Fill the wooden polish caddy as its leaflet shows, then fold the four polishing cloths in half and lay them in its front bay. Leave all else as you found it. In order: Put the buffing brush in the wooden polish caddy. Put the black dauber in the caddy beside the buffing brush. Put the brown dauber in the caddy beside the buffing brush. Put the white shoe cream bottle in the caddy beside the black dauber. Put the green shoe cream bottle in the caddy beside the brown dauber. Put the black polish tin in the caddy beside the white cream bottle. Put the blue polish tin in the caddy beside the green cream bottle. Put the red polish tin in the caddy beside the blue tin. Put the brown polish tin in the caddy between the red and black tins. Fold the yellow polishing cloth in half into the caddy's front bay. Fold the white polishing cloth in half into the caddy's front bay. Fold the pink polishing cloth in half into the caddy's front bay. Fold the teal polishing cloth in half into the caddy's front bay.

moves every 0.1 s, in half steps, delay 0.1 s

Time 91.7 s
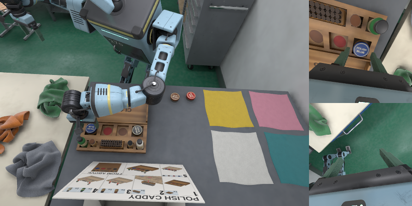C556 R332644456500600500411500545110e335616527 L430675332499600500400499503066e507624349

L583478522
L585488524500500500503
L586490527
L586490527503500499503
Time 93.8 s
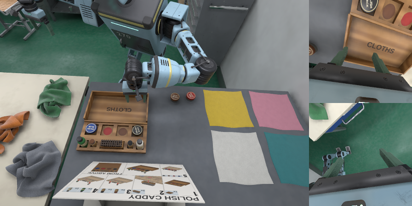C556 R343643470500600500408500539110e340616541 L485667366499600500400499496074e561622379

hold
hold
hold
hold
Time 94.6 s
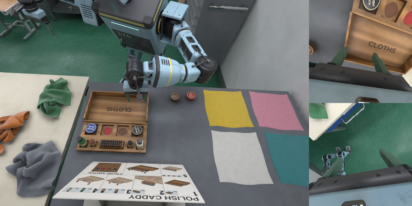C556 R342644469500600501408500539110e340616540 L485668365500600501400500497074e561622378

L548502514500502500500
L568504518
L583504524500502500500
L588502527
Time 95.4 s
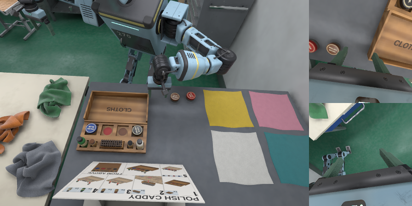C556 R342644469500600500408500539110e340616540 L517669374500600500400500499074e592622399

L590502526500502500500
L590504526500504500500
L590504528501504498500
L590504528
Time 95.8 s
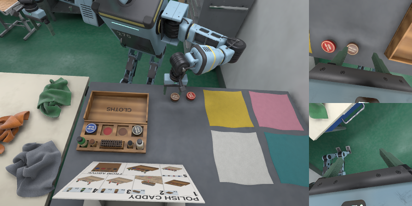C556 R342644469500600500408500539110e340616540 L537670380499600500400499501074e607618419

L590504526e541486598
L588508525500502500500
L576524524
L561540518
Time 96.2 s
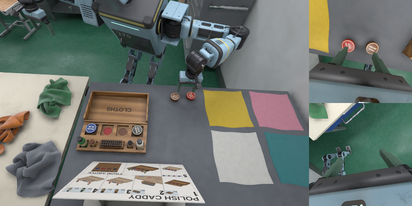C556 R342644469500600500408500539110e340617540 L556671386499600500400499503074e614615440

L539538511
L521528505
L509514503
hold
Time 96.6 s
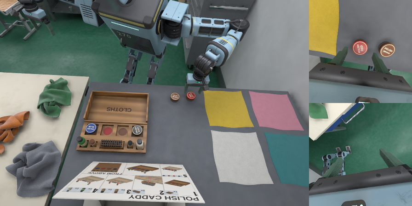C556 R342644469500600501408500539110e340617540 L563679388499600500400499503074e615613445

hold
hold
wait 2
L499500497
hold
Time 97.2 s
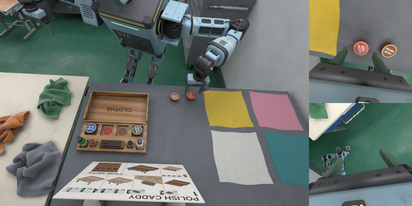C556 R342644469500600501408500539110e340617540 L563679388499600500400499503074e615613445

hold
hold
L498504499
L498512499501500498497
L500522500
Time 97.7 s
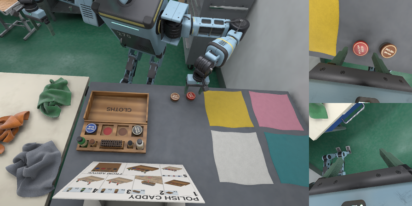C556 R342644469500600501408500539110e340617540 L563680388500600500400500503071e615614444

L500532500
L498536499
L498534499498502499500e500508494
L500526500
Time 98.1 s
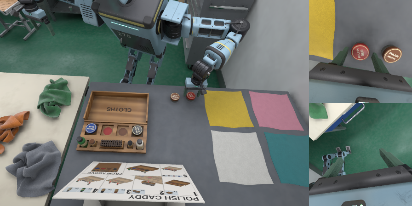C556 R342644469500600501408500539110e340616540 L563687388501600500400501503071e614614442

L498514499500500500497
L500506500
hold
hold
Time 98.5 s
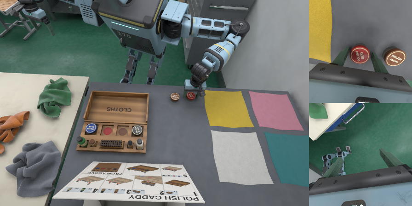C556 R342644469500600501408500539110e340616540 L563689388501600500400501503068e614615441

L500500500
hold
hold
L500500500500500500492
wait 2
L500500500500500500492
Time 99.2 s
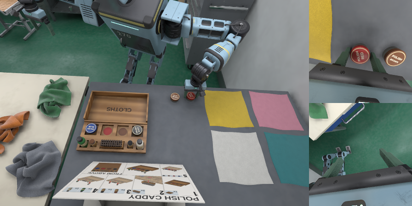C556 R342644469500600501408500539110e340616540 L563689388501600500400501503060e614615441

hold
L500500500500500500492
hold
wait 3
L500490500
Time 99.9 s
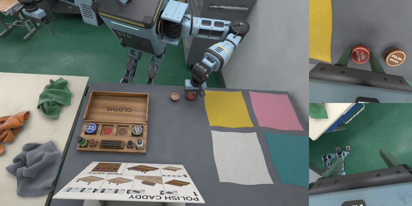C556 R342644469500600501408500539110e340616540 L563689388501600500400501503053e614615441

L498478499
L496456499
L492440497
L479438489
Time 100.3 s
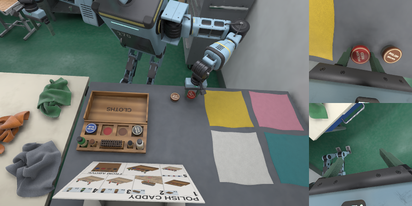C556 R342644469500600501408500539110e340616540 L562682387501600500400501503053e614614443

L458448480499500502500
L441472470
L432492464
L426498463
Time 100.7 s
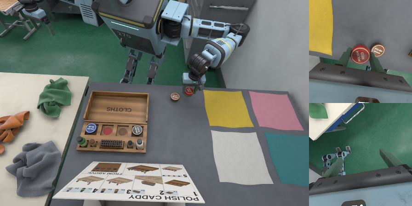C556 R342644469500600501408500539110e340616540 L552673382500600500400500503053e611616429

L425500464
L425500464
L425500464
L425500464
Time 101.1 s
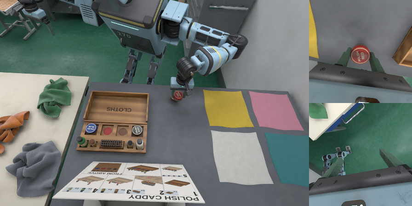C556 R342644469500600501408500539110e340616540 L536673375500600500400500503053e602620410

L427500465e446510429
L427500465e444506435
L428498463e439504437
L425500464e434506440
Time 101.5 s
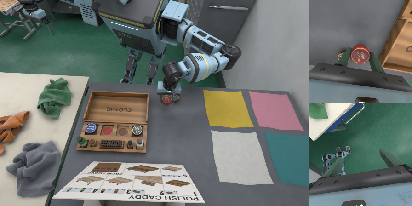C556 R342644469500600500408500539110e340616540 L520673367500600500400500503053e589622395

L427500465
L427500465
L427500465
L428498463
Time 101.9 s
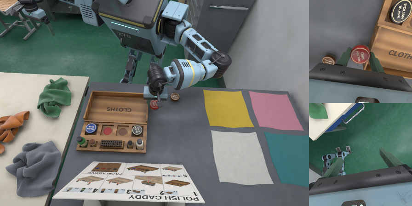C556 R342644469500600501408500539110e340617540 L504673359500600500400500503053e574624384

L428498463
L425500464
L425500464
L427500465
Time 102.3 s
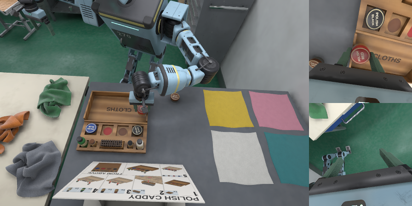C556 R342644469500600501408500539110e340617540 L488673351500600500400500503053e557625377

L427500465e424496481
L427500465e421492484
L428498463e420492488
L428500463e416496493
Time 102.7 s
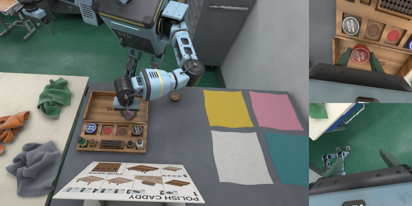C556 R342644469500600501408500539110e340616540 L471673343501600500400501503053e540624374

L425500464e414496499
L427500465e409494501
L429504466e407494507
L441518470
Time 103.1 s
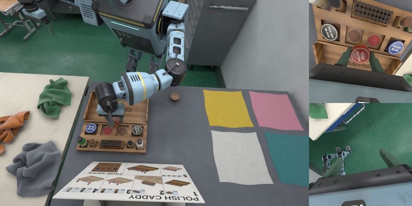C556 R342644469500600501408500539110e340617540 L455674335500600500400500503053e519623374

L455532477
L473536485
L487526494
L497512497
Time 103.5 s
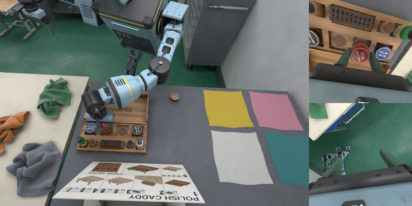C556 R342644469500600501408500539110e340617540 L447680331500600500400500503053e509625376

hold
hold
hold
L502502501502500501500
L503506499
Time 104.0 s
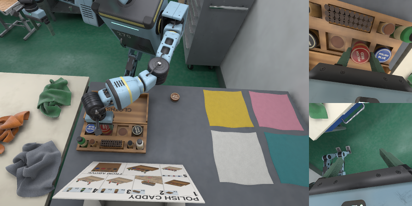C556 R342644469500600501408500539110e340617540 L446680331500600499400500503053e509626376

L503510499
L503510499
L503508499
L501508498
